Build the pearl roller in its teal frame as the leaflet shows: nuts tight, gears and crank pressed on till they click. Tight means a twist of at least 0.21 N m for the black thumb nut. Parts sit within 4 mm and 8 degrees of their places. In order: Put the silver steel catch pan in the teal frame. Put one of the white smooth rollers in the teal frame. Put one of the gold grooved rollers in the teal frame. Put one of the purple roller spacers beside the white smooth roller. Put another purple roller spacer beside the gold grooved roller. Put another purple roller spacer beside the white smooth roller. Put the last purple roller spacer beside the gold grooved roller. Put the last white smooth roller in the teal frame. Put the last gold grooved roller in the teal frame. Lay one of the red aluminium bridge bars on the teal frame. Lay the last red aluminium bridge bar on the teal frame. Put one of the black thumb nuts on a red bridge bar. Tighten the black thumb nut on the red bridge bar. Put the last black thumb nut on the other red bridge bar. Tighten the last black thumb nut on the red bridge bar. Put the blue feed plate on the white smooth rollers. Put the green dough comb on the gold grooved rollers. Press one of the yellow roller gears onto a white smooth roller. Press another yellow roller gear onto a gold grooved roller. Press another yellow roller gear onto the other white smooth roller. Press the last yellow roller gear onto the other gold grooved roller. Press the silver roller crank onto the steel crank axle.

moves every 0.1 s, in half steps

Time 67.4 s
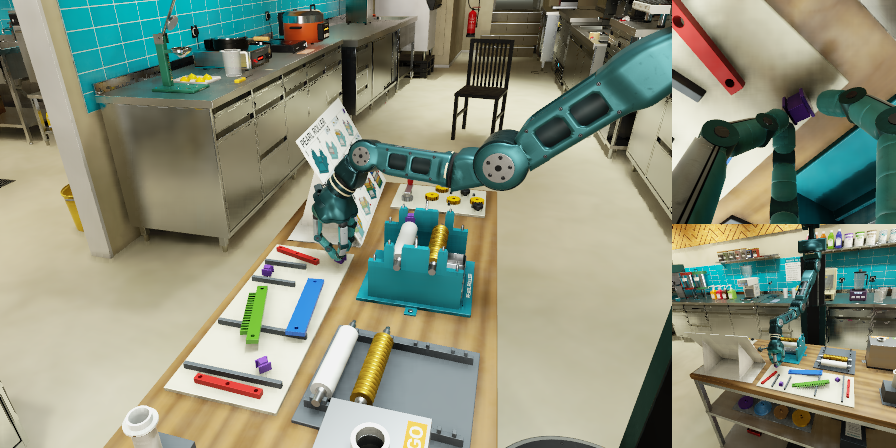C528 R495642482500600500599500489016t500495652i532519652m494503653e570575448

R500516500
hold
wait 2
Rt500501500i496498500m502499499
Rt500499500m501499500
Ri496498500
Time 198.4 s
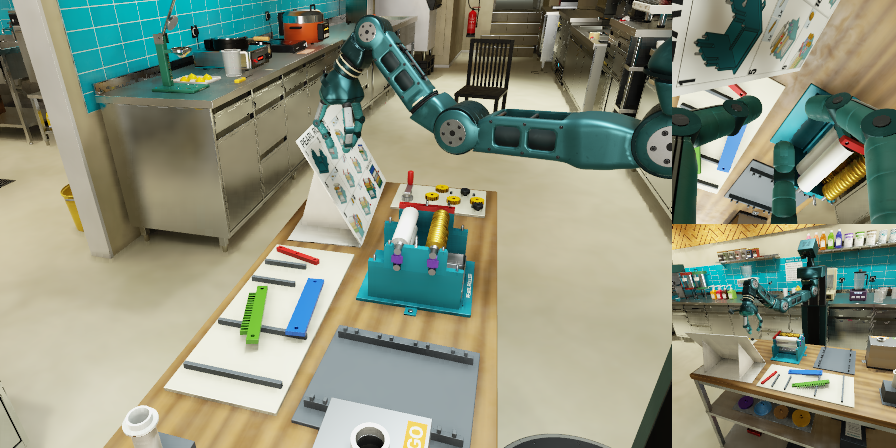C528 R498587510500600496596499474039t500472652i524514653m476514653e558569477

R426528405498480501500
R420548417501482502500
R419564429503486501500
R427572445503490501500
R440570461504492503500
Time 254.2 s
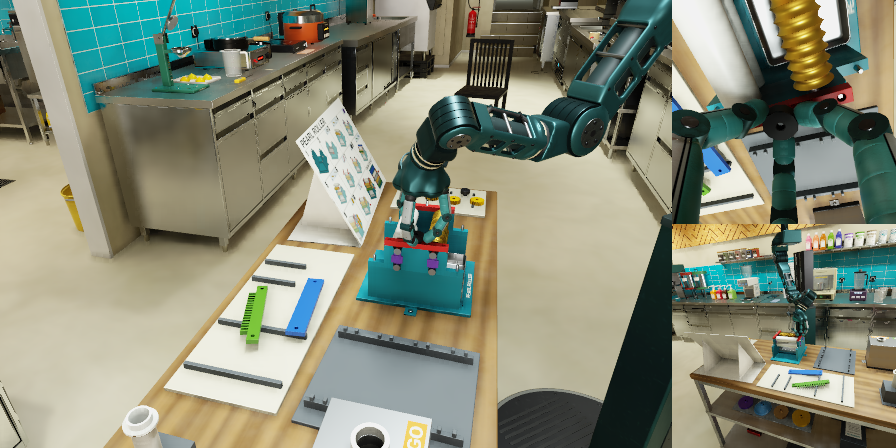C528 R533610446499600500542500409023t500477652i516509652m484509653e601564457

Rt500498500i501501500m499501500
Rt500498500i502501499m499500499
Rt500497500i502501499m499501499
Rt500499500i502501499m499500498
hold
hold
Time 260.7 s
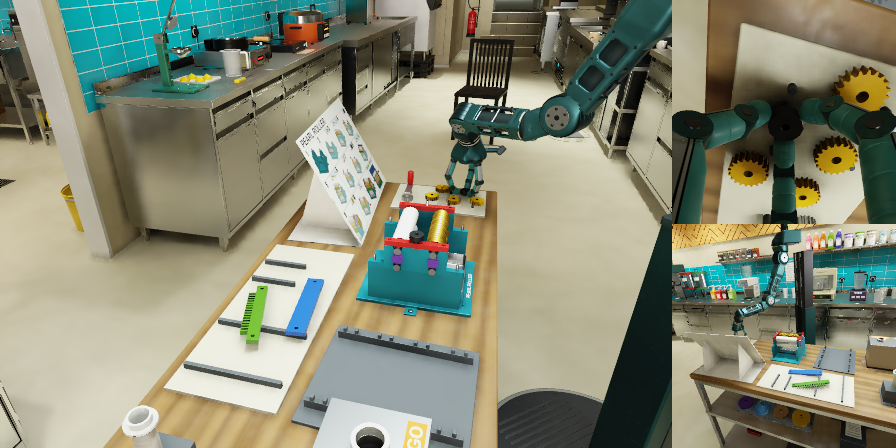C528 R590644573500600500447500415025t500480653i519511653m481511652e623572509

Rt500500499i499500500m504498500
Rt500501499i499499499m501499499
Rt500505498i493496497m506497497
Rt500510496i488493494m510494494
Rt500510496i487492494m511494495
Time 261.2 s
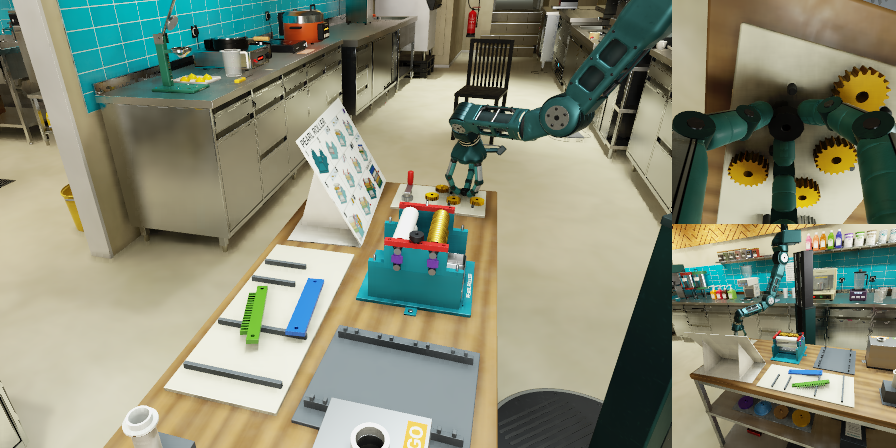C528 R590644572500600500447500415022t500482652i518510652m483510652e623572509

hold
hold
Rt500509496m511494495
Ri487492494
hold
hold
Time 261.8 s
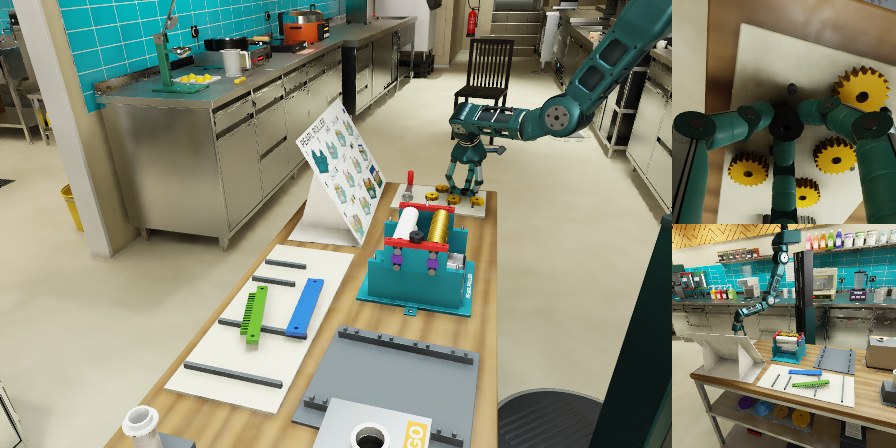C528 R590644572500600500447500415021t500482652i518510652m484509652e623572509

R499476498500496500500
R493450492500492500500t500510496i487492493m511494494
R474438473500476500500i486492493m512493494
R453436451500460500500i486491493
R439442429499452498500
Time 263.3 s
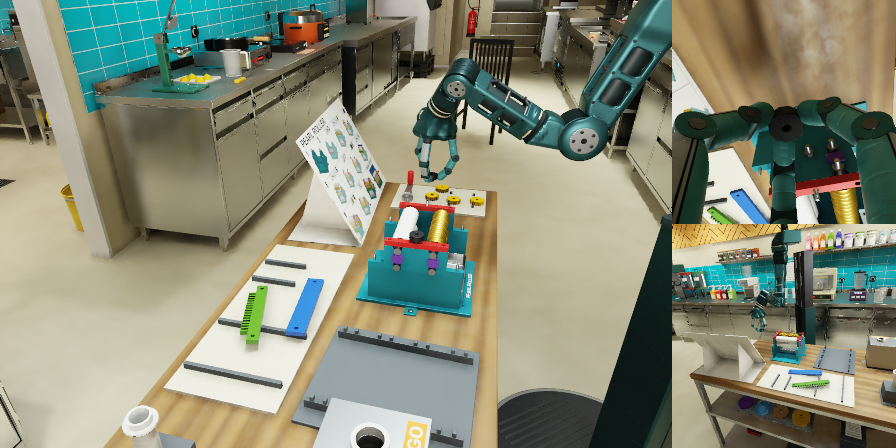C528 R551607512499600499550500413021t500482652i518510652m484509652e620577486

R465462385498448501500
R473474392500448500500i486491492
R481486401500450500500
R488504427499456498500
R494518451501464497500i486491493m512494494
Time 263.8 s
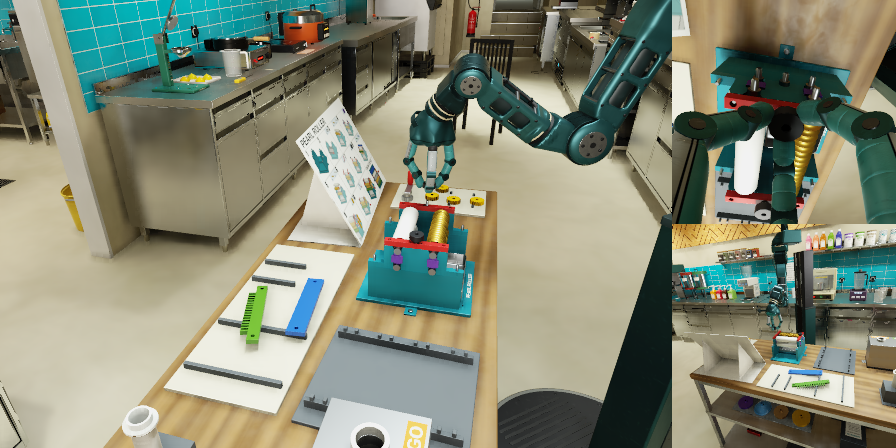C528 R546603488500600500582500442021t500482652i517510652m484509652e618577479

R498518476500480500500i487491493
Ri487491493
Ri487491492
R499500503500500500500i486491492m512494494
Ri486490492m512494494
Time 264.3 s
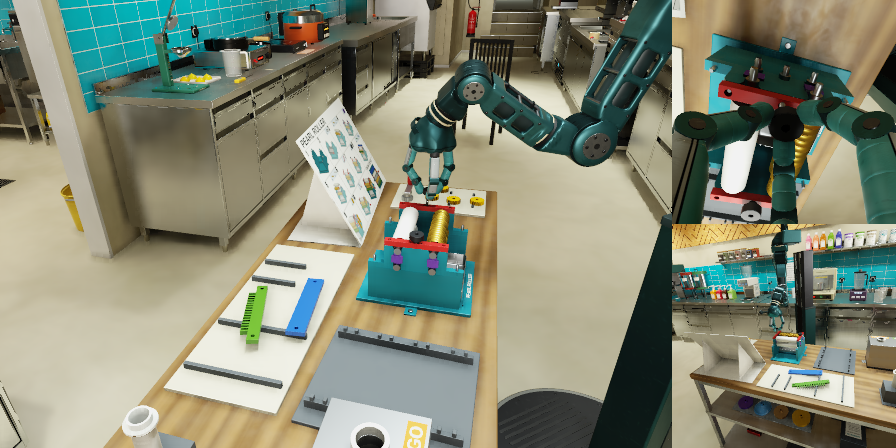C528 R546605486500600500585500447021t500482652i518510652m484509652e620577478

Ri487491493m512494494
Ri487491493m512494494
R497500499496500502500i487491493m512494494
R496502500494500501500i487490493m512494494
R496508500i487490493m512494494
R498510501i487490493m512494494
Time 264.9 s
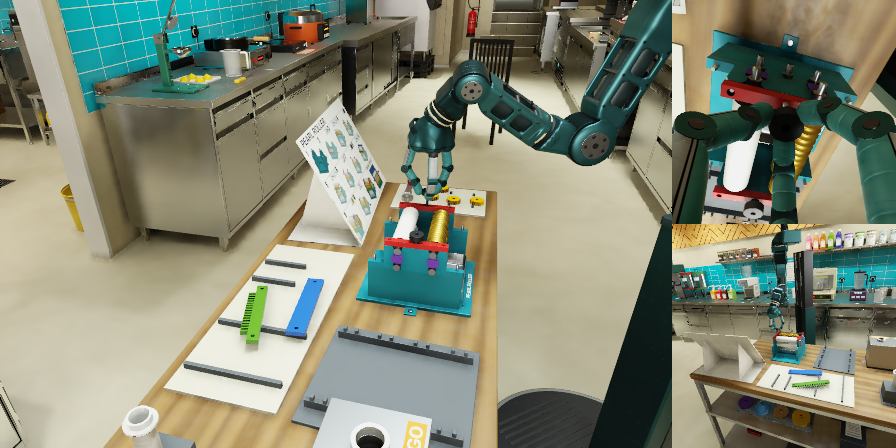C528 R545606486499600497585499447021t500482652i518510652m484509652e619577479

R500510500i487490493m512494494
R500508500i487490493m512494494
R500510500i487490493m512494494
R500510500i487490493m512494494
R500508500i487490493m512494494
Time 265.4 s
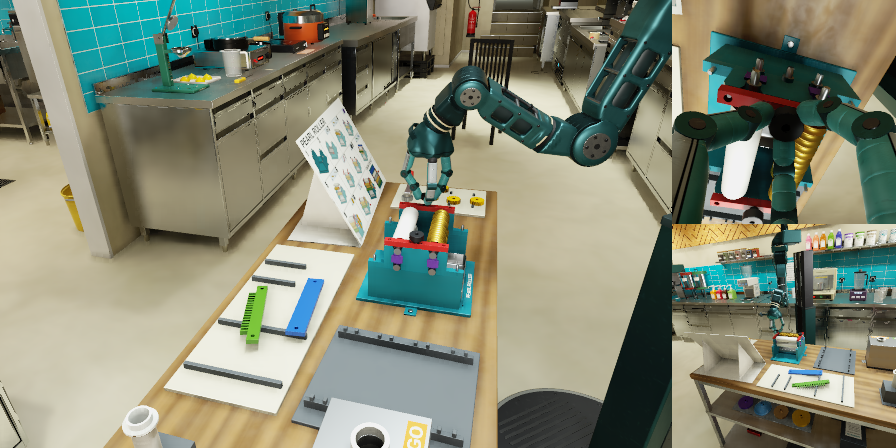C528 R545609486500600497585499448021t500482652i518510652m484509652e620577479

R500504500i487490493m512494494
Ri487490493m512494494
R500500500i487490493m512494494
Ri487490493m512494494
Ri487490493m512494494
Rt500508497i490492495m509495496
Rt500503499i497497499m503498499
Rt500499500i501500500m499500500
Rt500499500i501501500m499501500
Rt500498500i501501500m498501500
Rt500498500i502501500
Rt500493500i505503500m495503500
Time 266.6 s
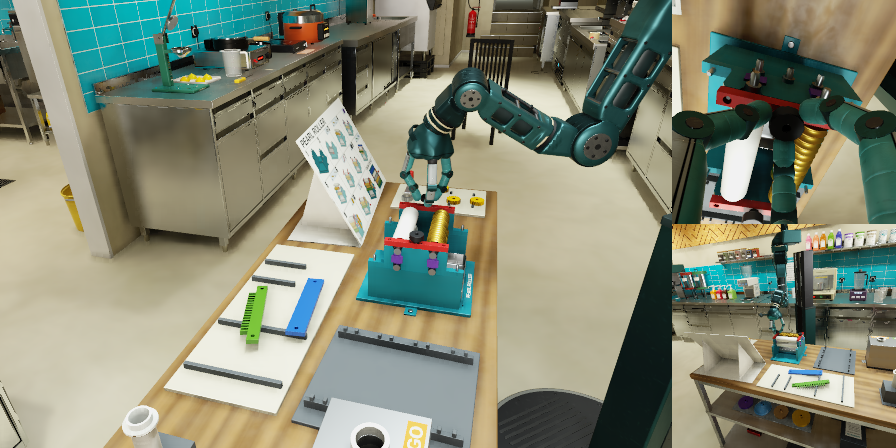C528 R545609486499600497585499447026t500480653i520511653m482511652e621577479

Rt500488500i510506500m491505500
Ri508504500
Ri504503500
Rm497502500
hold
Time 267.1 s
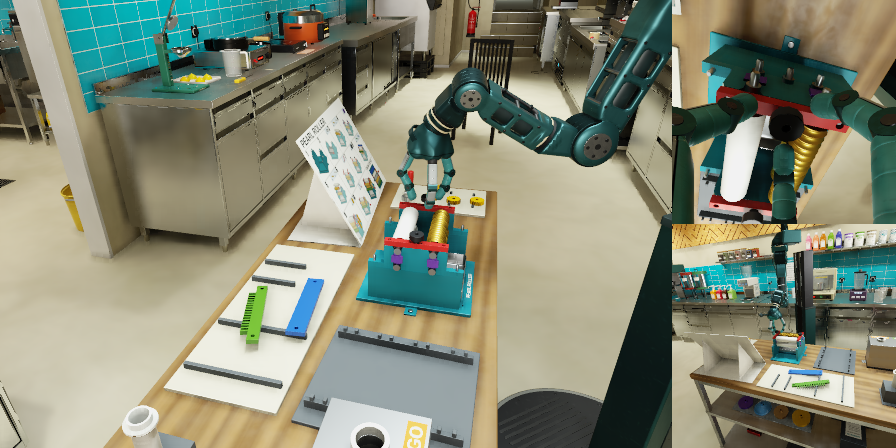C528 R545609486500600497585499447047t500468653i528516653m472516652e621577479

hold
hold
R500500500500496500500
R502498499503484501500
R503498501504472500500
R503496501504466500500
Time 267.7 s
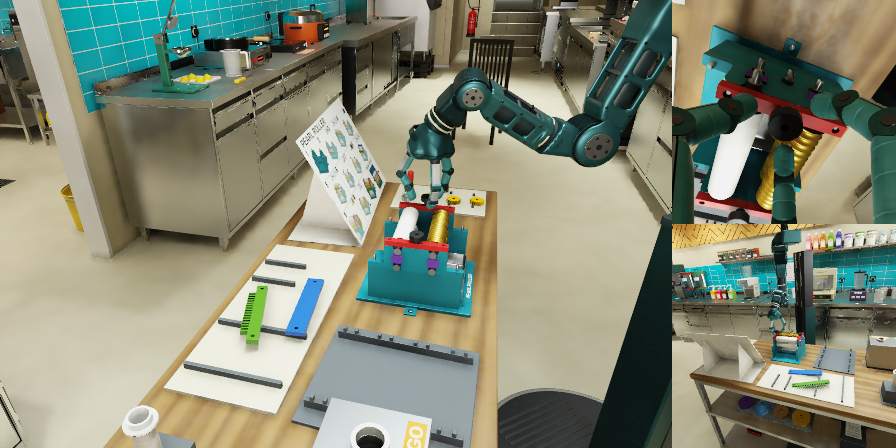C528 R545609486500600499591500460048t500468653i528516653m472516652e622578479

R505496502503466501500
R518498508500478500500
R531500515
R536500512500500500500
R534500504
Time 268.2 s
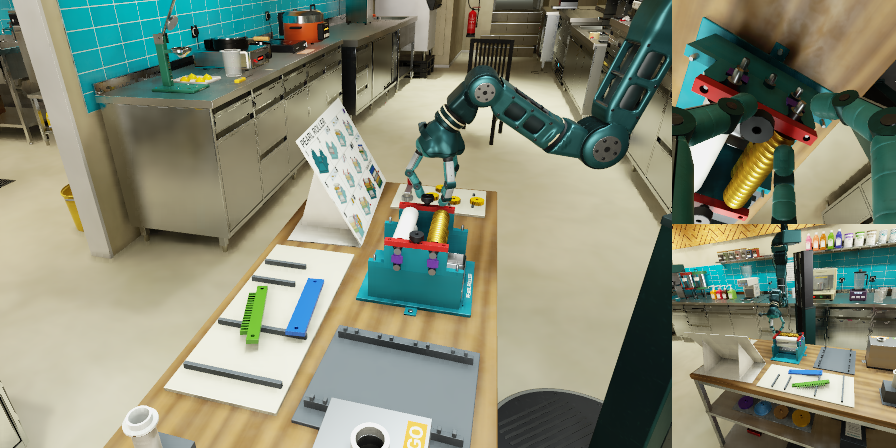C528 R551608488499600500596501472048t500467653i528516653m472516652e627579480

R530500497
R527502492
R525502484t500504499
R520502478t500505499
R513502470
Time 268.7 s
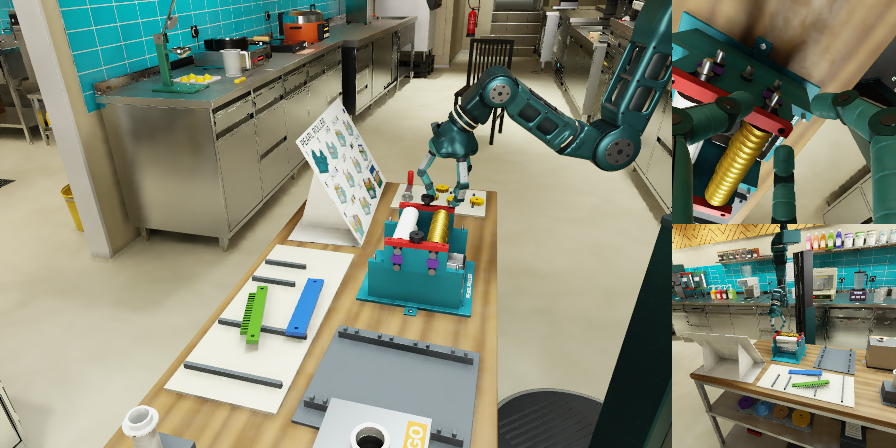C528 R557609487500600500596501470048t500467653i528516653m472516652e633581480

R503500464t500505499
R490500465
R481502469t500499500
R476502481t500496501
R475500491
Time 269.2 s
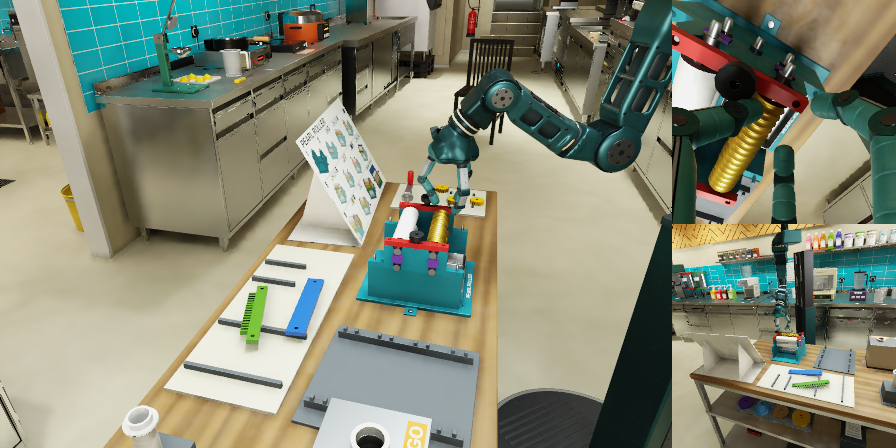C528 R555609479500600500596500471044t500473651i528516653m472516652e631580478

R473500501t500494501
R472500506t500492502
R475500516t500491502
R479500525t500491502
R489500531t500493502
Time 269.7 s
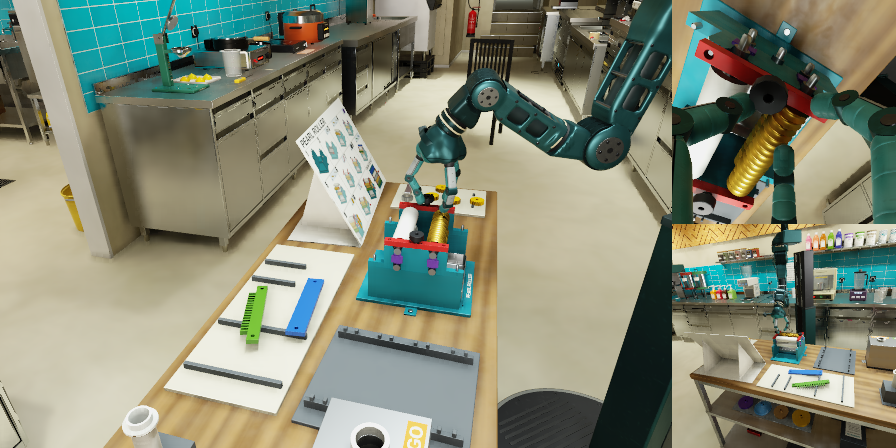C528 R549609482500600500596500472049t500465653i528516653m472516652e626579478

R499500532t500496501
R508500527
R513500520t500503500
R518500516t500505499
R522500511t500506499
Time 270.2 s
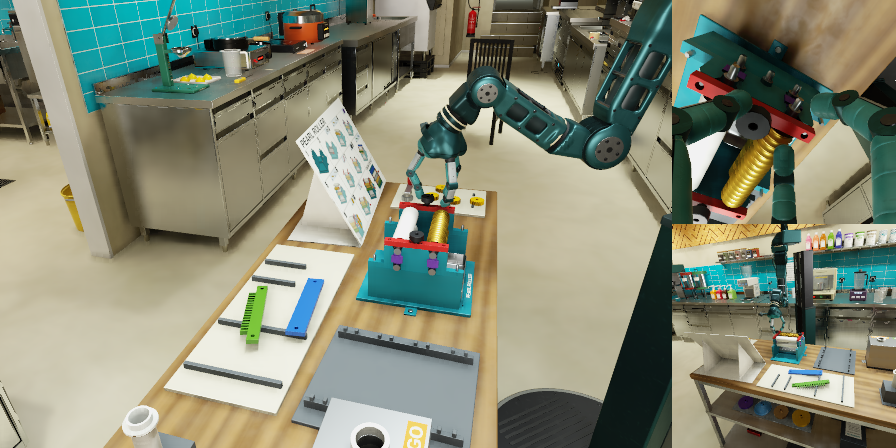C528 R551609488500600500596501471051t500463654i528516653m472516652e628579480

R525500505t500506499
R528500496t500507498
R526500486
R520500478t500507498
R512500471t500506498
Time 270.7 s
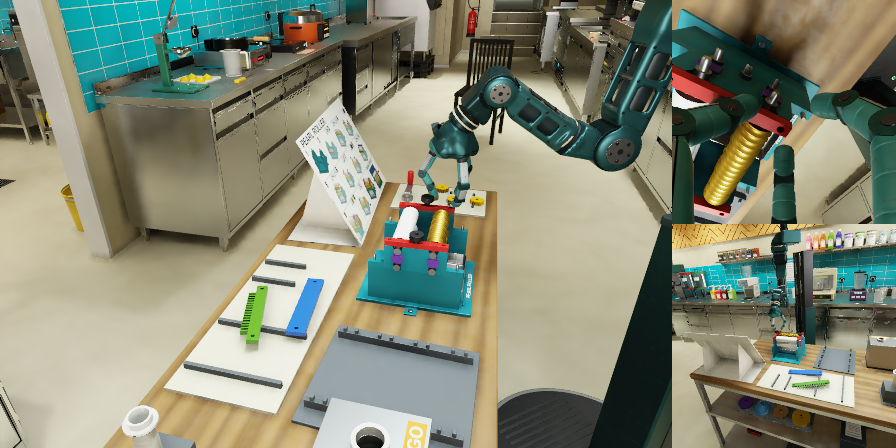C528 R557609486500600500596500471046t500470652i528516653m472516652e633581480

R500500466t500503499
R490502469
R485502476t500498501
R480500484t500496502
R475500488t500494502
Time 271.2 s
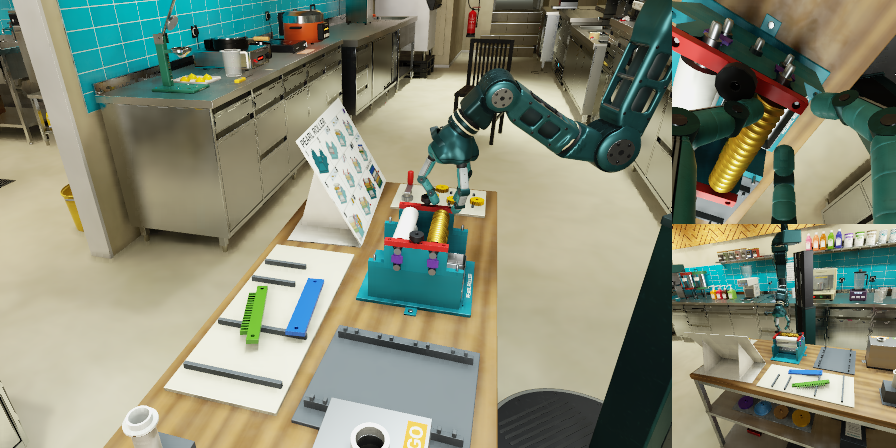C528 R555609480500600500596500471044t500474651i528516653m472516652e631580478

R474500498t500493502
R472500506t500492502
R475500516t500491503
R479500525t500491502
R489502531t500493502
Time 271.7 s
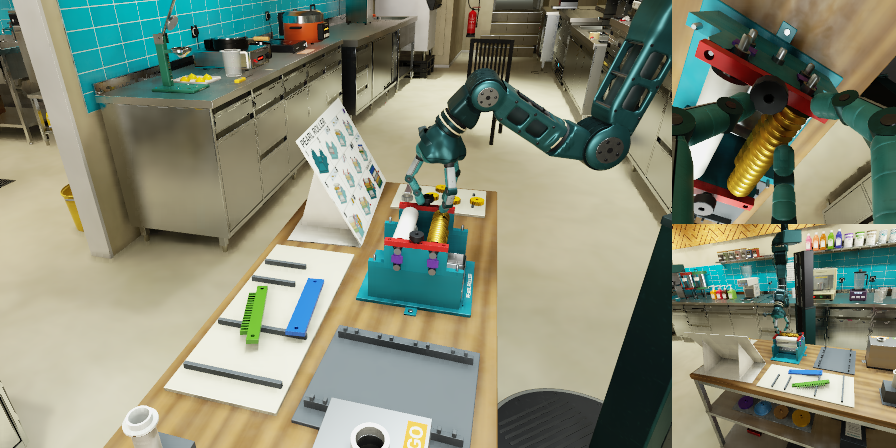C528 R549609482500600500596500472049t500465653i528516653m472516652e626579478

R501500531
R508500527t500499500
R513500520t500503499
R518500516t500505499
R522500511t500506499
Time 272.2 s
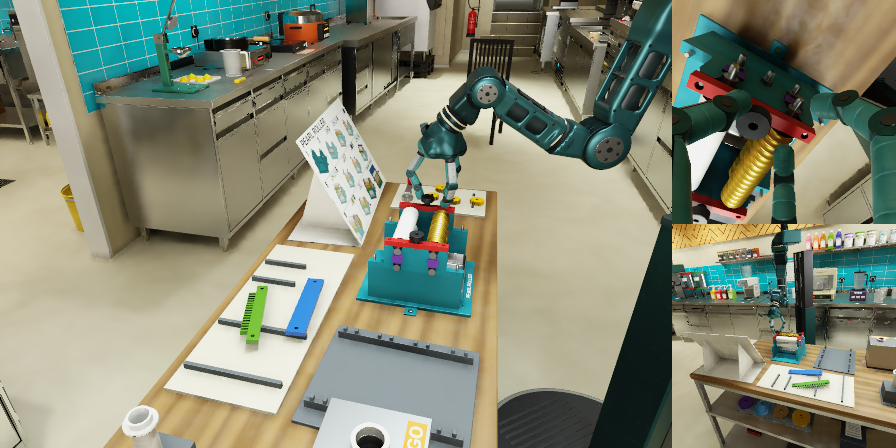C528 R551609488499600500596501471051t500463654i528516653m472516652e628579480

R525500505t500506498
R528500496t500507498
R526500486t500508498
R520500478
R512500471t500506498
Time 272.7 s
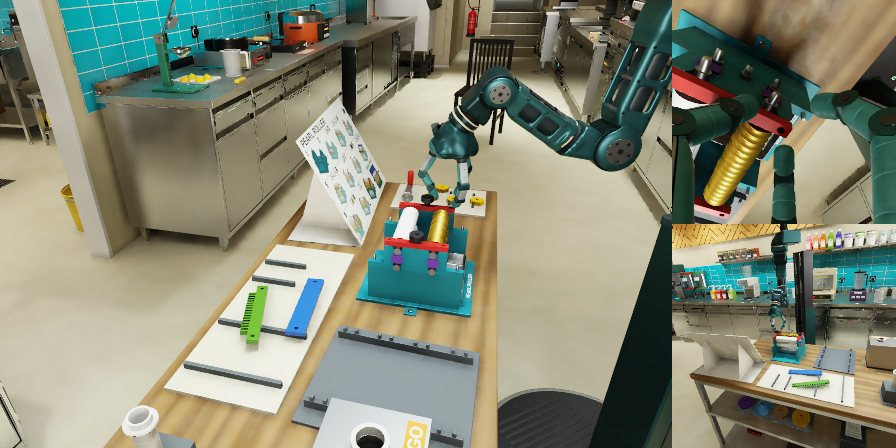C528 R557609486500600500596500471046t500471652i528516653m472516652e633581480

R500500466t500503499
R490502469
R487502475t500498501
R491500487t500496502
Rt500494502
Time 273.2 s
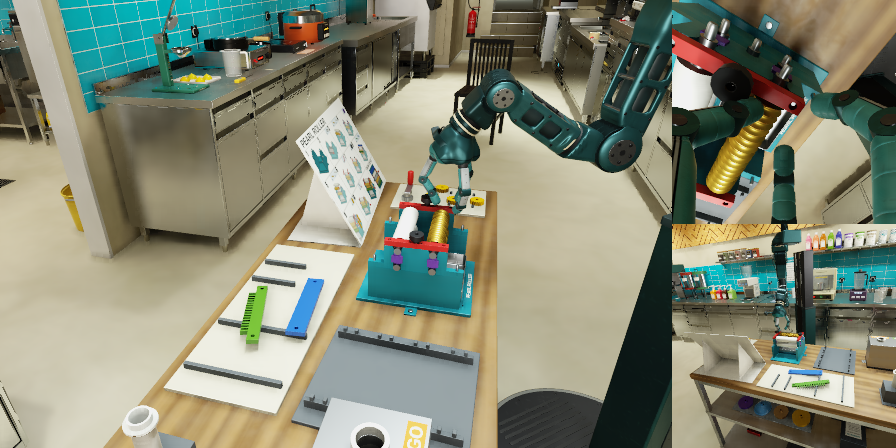C528 R556609480500600500596500471044t500473651i528516653m472516652e632580478

R498500501t500494502
Rt500493502
R496500500t500493502
R487500498t500492502
R478502496t500492502
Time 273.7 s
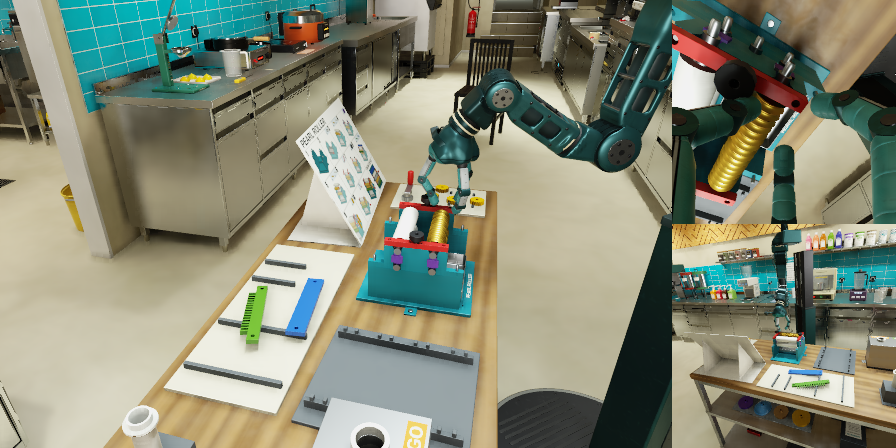C528 R555609479500600500596500472045t500471652i528516653m472516652e631580478

R471502502t500491502
R471502509
R474502519t500491501
R482500526t500494501
R492500527
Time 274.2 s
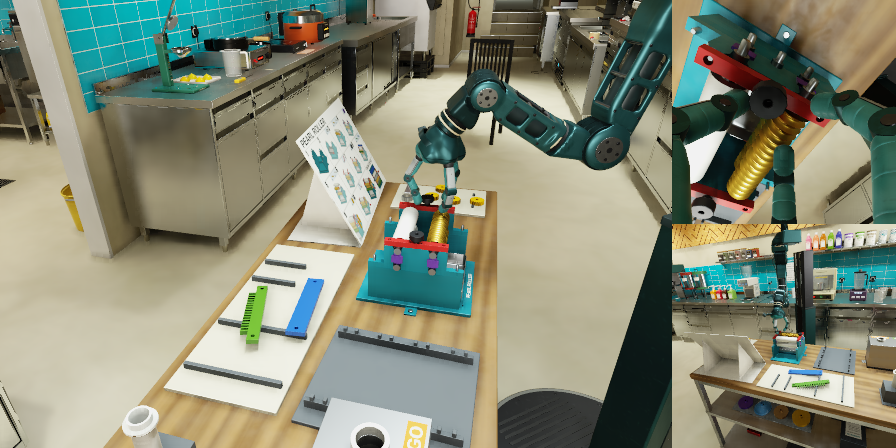C528 R549609482500600500596500472052t500462653i528516653m472516652e626579479

R500500525t500502500
R506500524t500505499
R511498519t500506499
R518500516t500505499
R523500513t500505499
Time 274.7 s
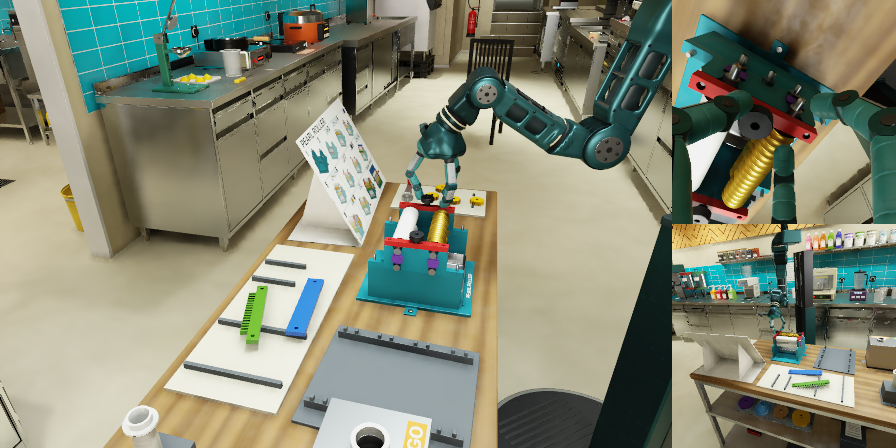C528 R551609488499600500596501471050t500464653i528516653m472516652e628579480

R528502505t500506499
R529500495t500507498
R526500486
R520500478t500507498
R511500469
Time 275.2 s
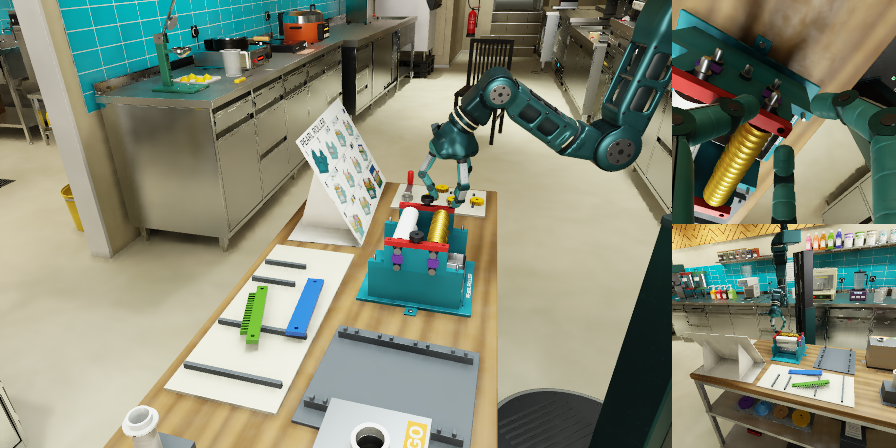C528 R557609486500600500596500471046t500471651i528516653m472516652e633581480

R500500466
R490502469t500499500
R484502475t500497501
R479500482t500496502
R475500488t500494502
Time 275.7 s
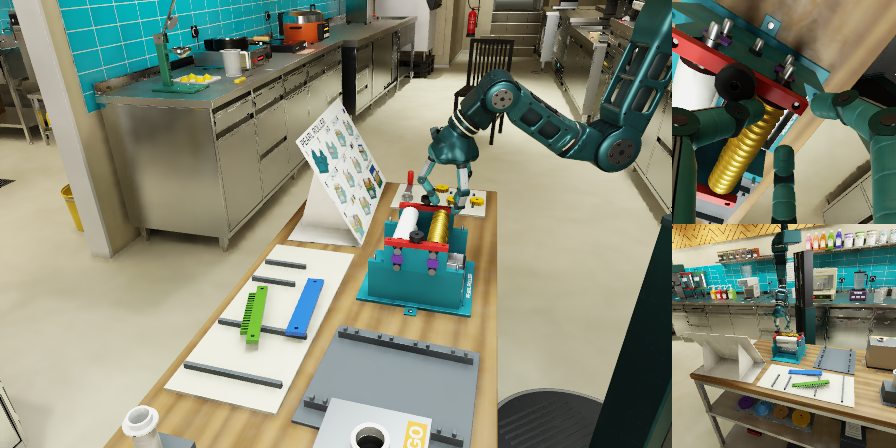C528 R555609480500600500596500471044t500474651i528516653m472516652e631580478

R474500498t500492502
R472500506t500491502
R475500516t500490503
R479502525t500490503
R489502531
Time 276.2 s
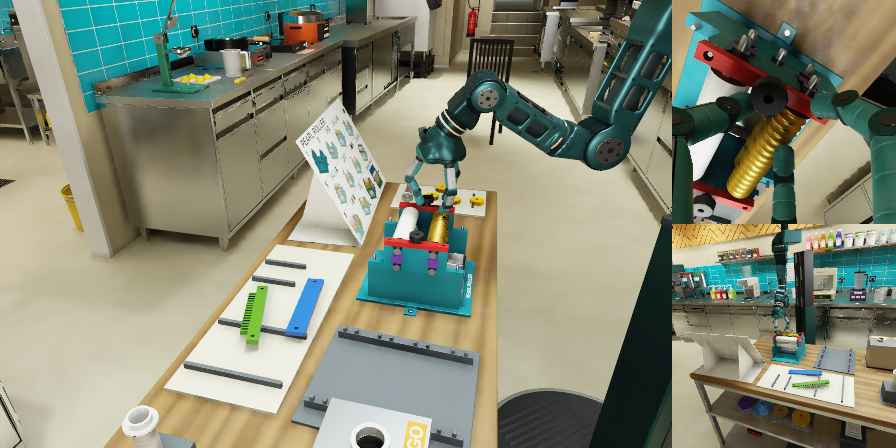C528 R549609482500600500596500472050t500464654i528516653m472516652e626579478

R500500530
R507500526t500500499
R513500520t500504499
R518500516t500505499
R522500511t500506499
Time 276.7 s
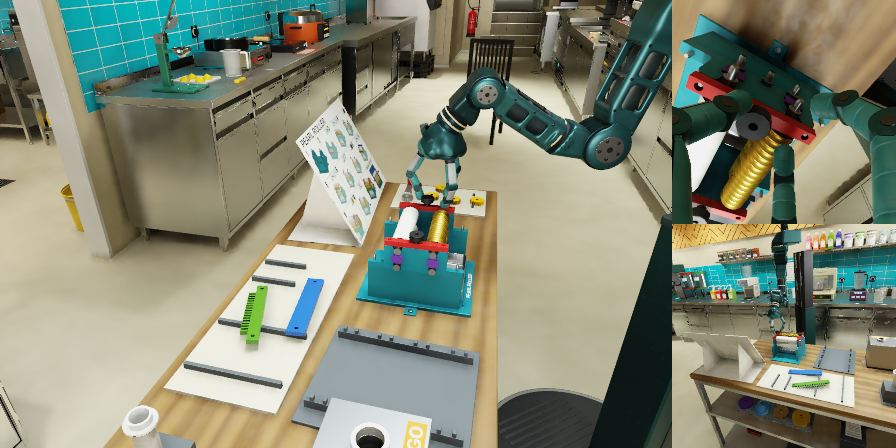C528 R551609488499600500596501471051t500463654i528516653m472516652e628580480

R525500505t500506499
R528500496t500507498
R526500486t500508498
R522500477
R511500469t500506498
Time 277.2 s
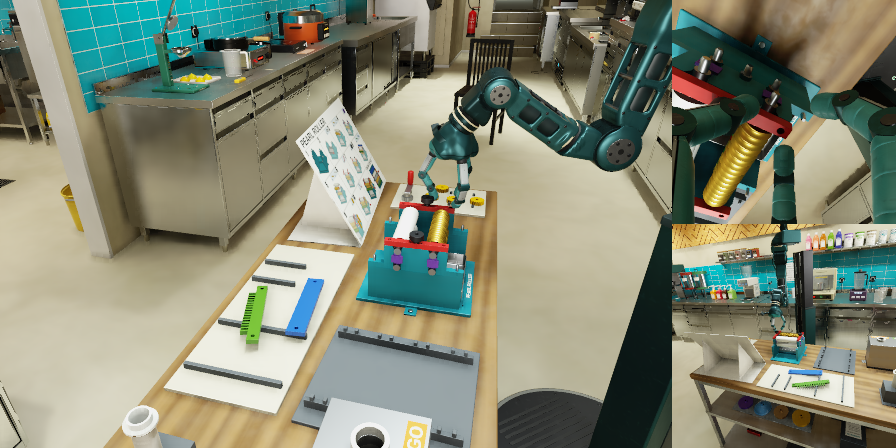C528 R557609487500600500596500471047t500469652i528516653m472516652e633581480

R500500466t500503499
R490500469
R484502475t500497501
R480500484t500496501
R476500490t500493502
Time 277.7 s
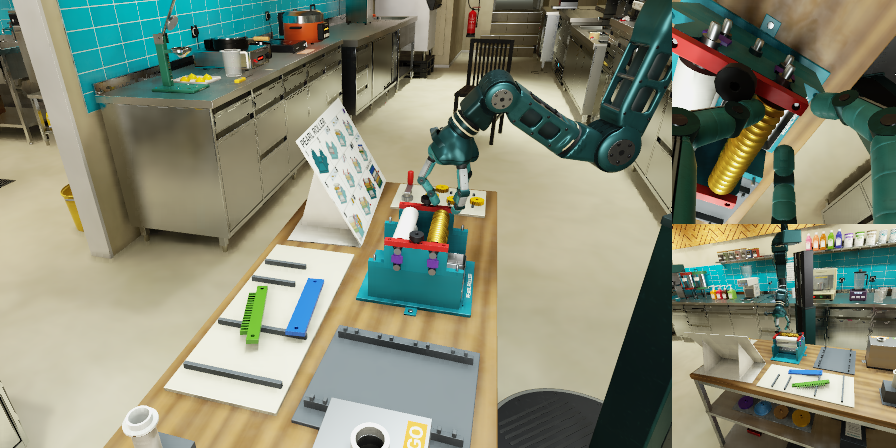C528 R555609480500600500596500471043t500474650i528516653m472516652e632580478

R474500498t500492503
R471500505t500491503
R473502517t500490503
R479502525t500490502
R491500530
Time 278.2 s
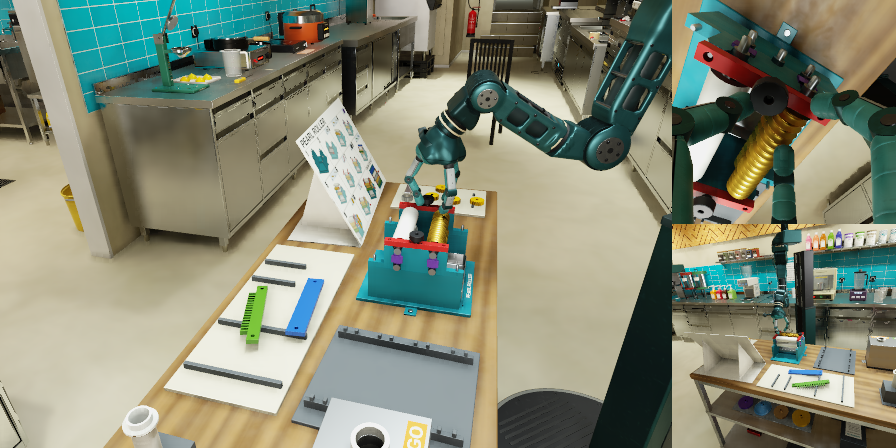C528 R549609482500600500596500472050t500464653i528516653m472516652e626579478

R500500530
R507500526t500500501
R513500520t500504499
R518500516t500505499
R520500512t500506498
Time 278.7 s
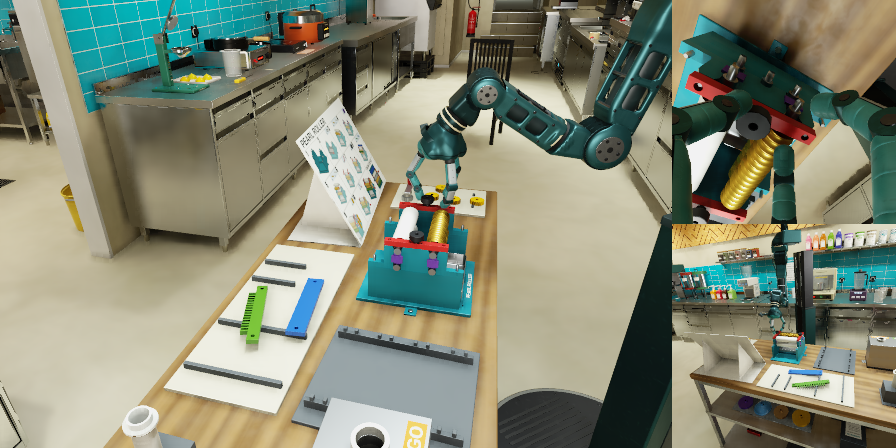C528 R551609488499600500596501471051t500463653i528516653m472516652e628580480

R525500505t500506498
R528500496t500507498
R526500486t500507498
R522500477t500507498
R513500470t500506499
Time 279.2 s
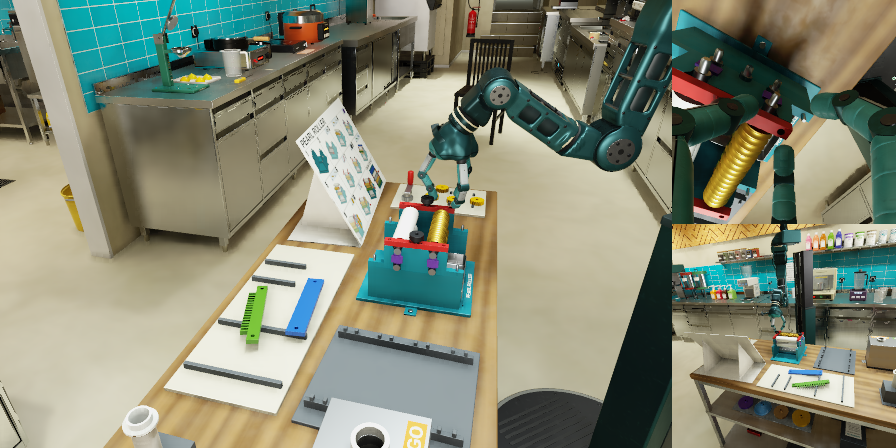C528 R557609486500600500596500471046t500471651i528516653m472516652e633581480

R501500465
R490500469
R485502476t500498501
R489500488t500496501
R495500496t500494502
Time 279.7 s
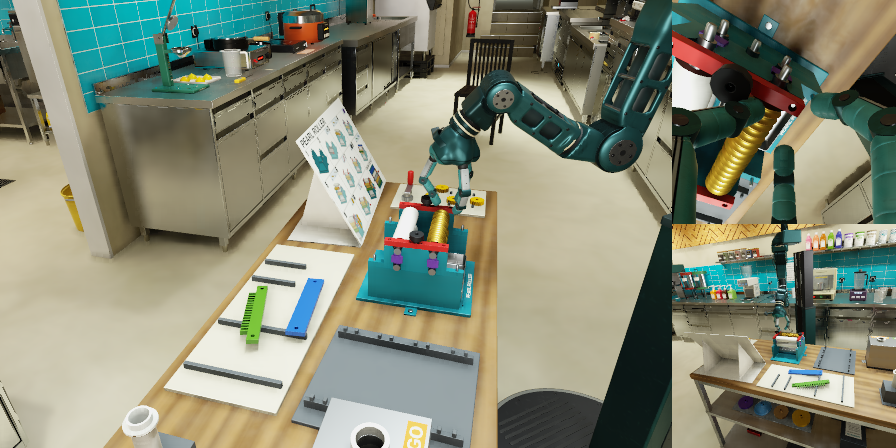C528 R556609480500600500596500471044t500474651i528516653m472516652e632580478

Rt500493502
Rt500492502
R496500500t500492502
R485502497t500491502
R475502495t500491502
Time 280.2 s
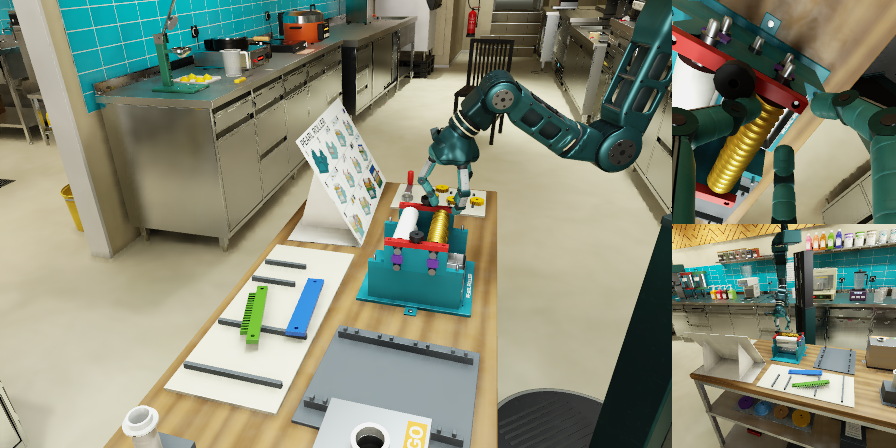C528 R555609479500600500596500472045t500471652i528516653m472516652e632580478

R471502502t500491502
R471500509t500490502
R476500518t500491502
R482500526
R493500529
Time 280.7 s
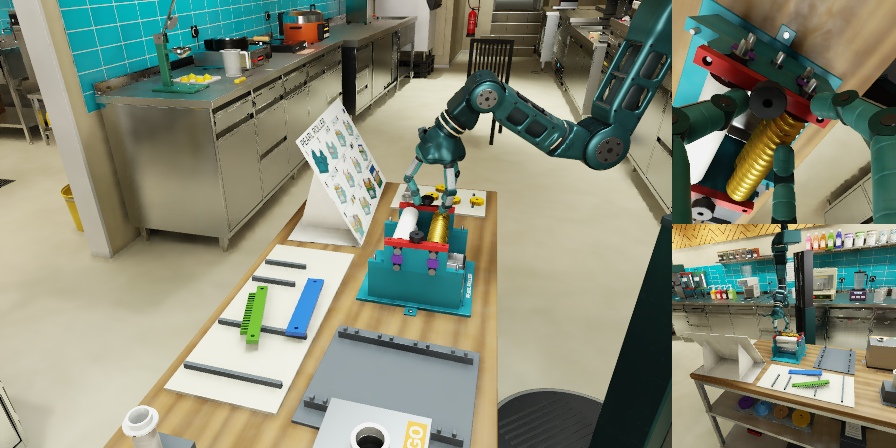C528 R549610483500600500596500472052t500461654i528516653m472516652e626579479

R500500525t500504499
R507500521t500506499
R511500519t500506499
R517500518t500505499
R523500513t500506499
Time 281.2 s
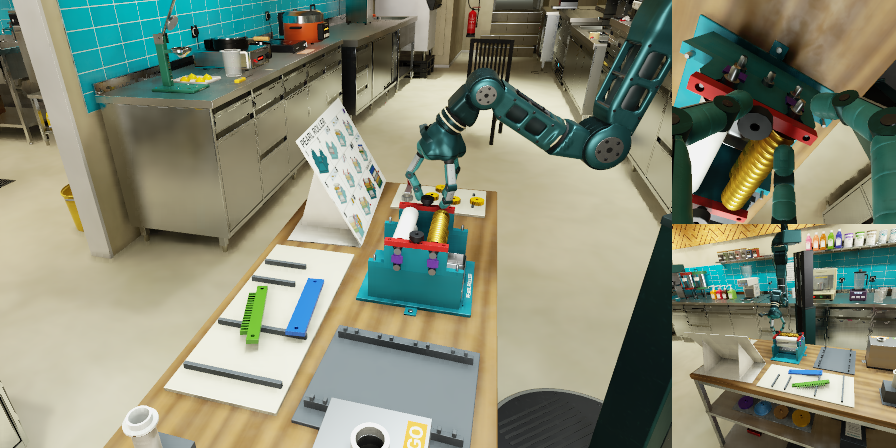C528 R551610488500600500596500471050t500464653i528516653m472516652e628580480

R527500504
R529500495t500507498
R526500486t500507498
R520500478t500507498
R511500469
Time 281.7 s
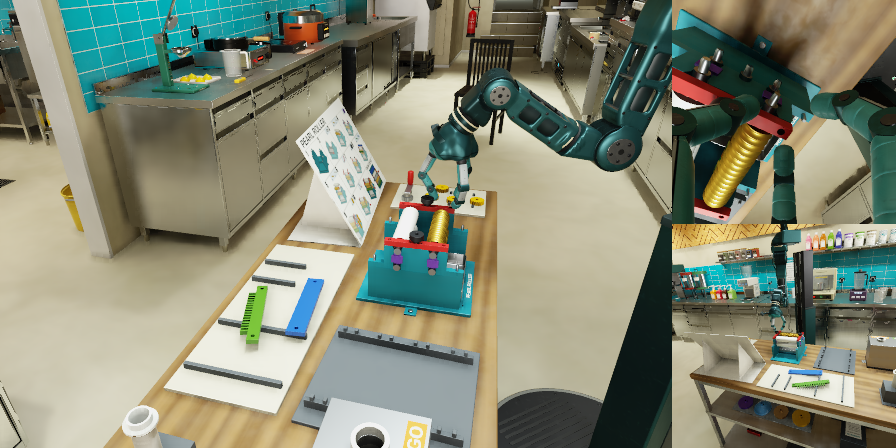C528 R557610486500600500596500471045t500471651i528516653m472516652e633581480

R502500467
R492500468t500499500
R484500475t500497501
R479500482t500496501
R475500488t500495502
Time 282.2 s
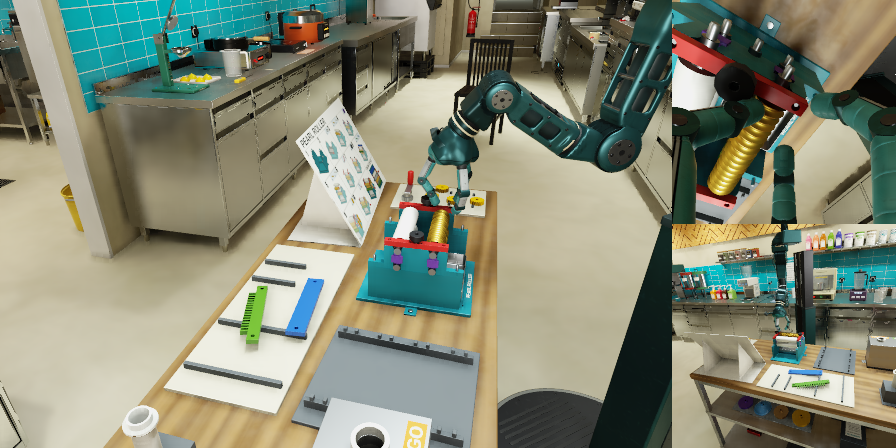C528 R555609480500600500596500471044t500474651i528516653m472516652e632580478

R471500497t500493502
R472500506t500492502
R475502516t500491502
R481502524t500491502
R489500531t500493502
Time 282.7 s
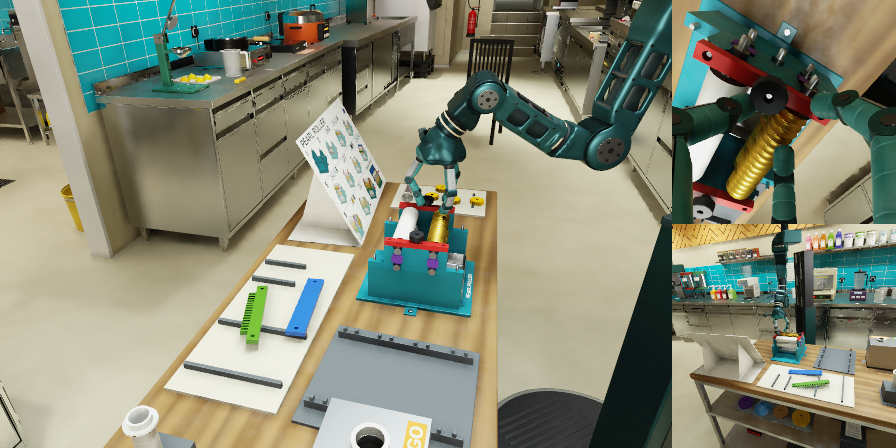C528 R549610482500600500596500472049t500466653i528516653m472516652e627579478

R498500530t500495501
R503500519t500499501
Rt500502500
Rt500504499
Rt500505499
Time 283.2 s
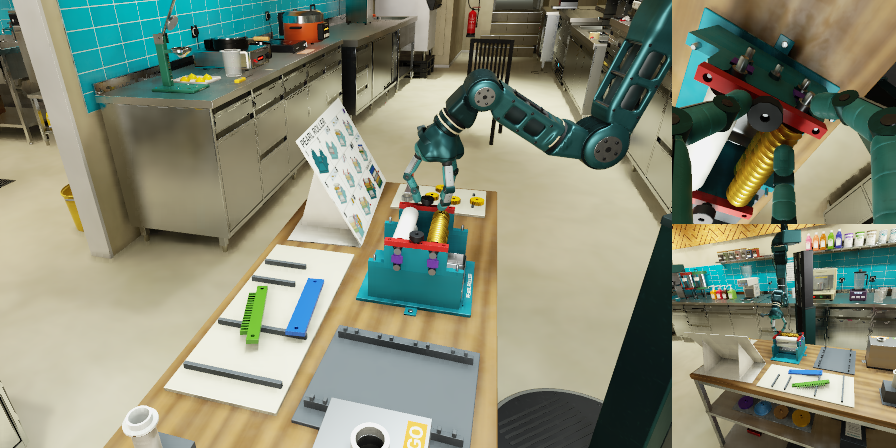C528 R549610485500600500596500471050t500464653i528516653m472516652e626579479

R500500500t500505499
Rt500505499
R498500501t500502499i496497500m504498500
R492500502t500501499
R484502504i496497500m504498500
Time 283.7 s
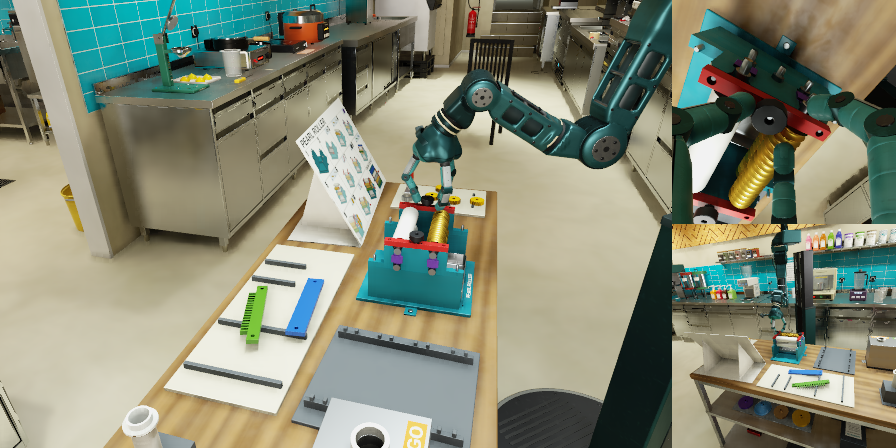C528 R548610485500600500596500471044t500466652i525514653m475514652e626579479

R481502506t500502500i499499500m501499500
R485502506t500506499i495497498m505497498
Rt500502500i498499500m502499500
Rt500505500
Rt500504501
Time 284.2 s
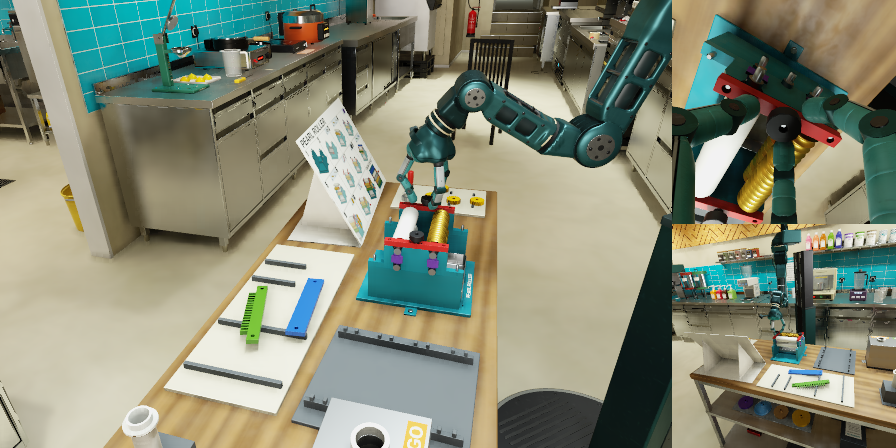C528 R545610486500600500596500471037t500471652i522513652m478513652e623578480

hold
Rt500502499i496498499m505497499
Rt500503500i498499500m502499500
Rt500505500i496498500m504498500
Ri497498500m503498500
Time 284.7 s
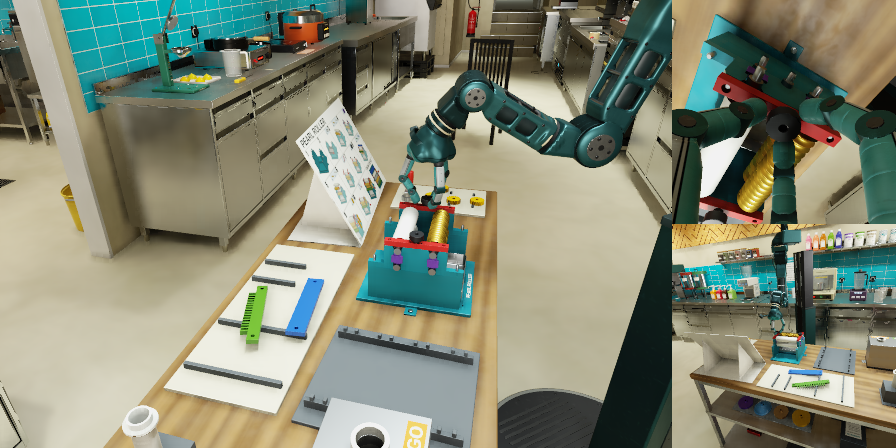C528 R545610486500600500596500471028t500477653i519511652m481511652e623578480

R500500500t500505500i496498500m504498500
Rt500505500i496498500m504498500
Rt500501500i499499500m499500500
Rt500508496i491495495m509495495
Rt500515492i482489489m519489489
R500500500500504500500
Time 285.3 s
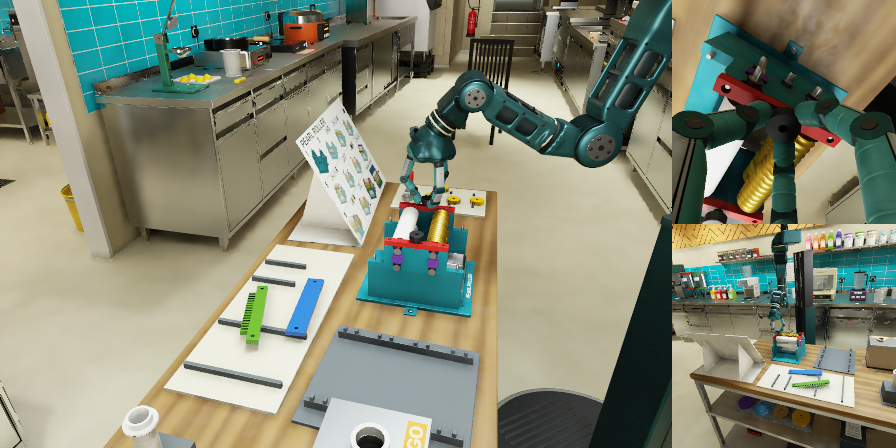C528 R545610486500600500596500471021t500481652i516509652m483510652e623578480

R500498500500530500500m517490491
R500498500500560500500
R500498500500576500500
R500498500500578500500
R500498500500576500500
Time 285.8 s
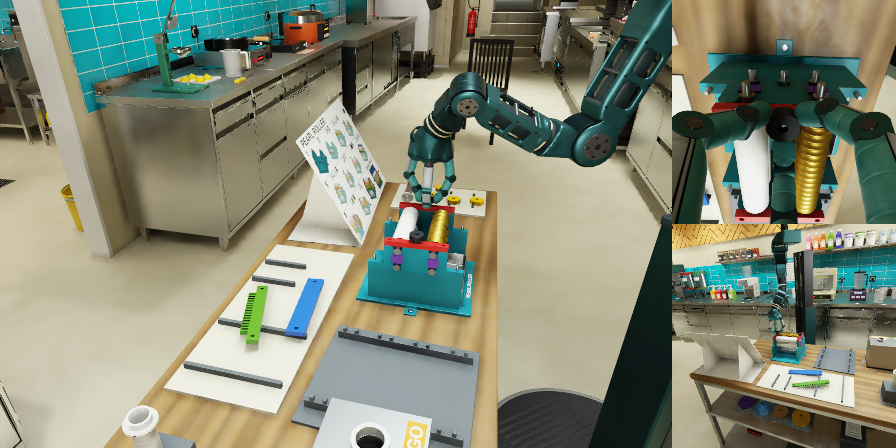C528 R545610486500600500566500425021t500481652i516509652m483510652e619577477

R500498500500576500500
R500498500500578500500
R500498500502572499500
R500498500502546499500
R501498502500518500500t500515493i481489489m519489489
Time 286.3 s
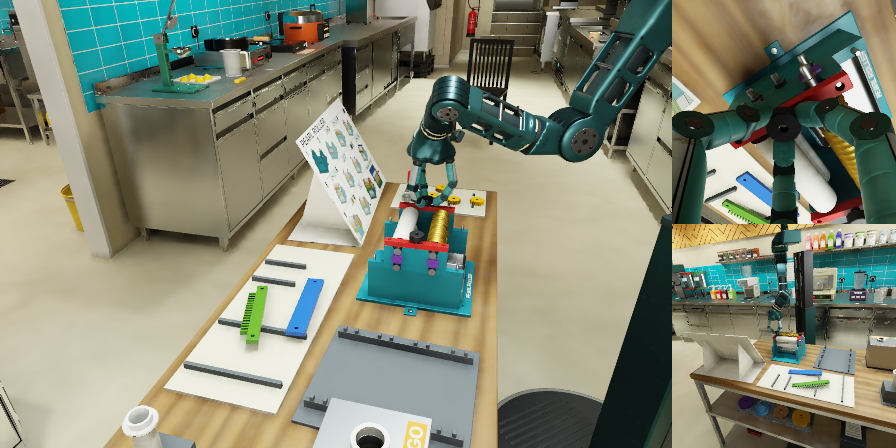C528 R545610486500600501517501401021t500481652i516509652m484509652e611573475

Rt500517491i479488487m522488487
Rt500519490i476487485m524486485
Rt500515493i482490489m518489489
Rt500505498i493496497m506496497
Rt500499500i501500500m499500500
Rt500498500m499501500
Rt500498500i501501500m499501500
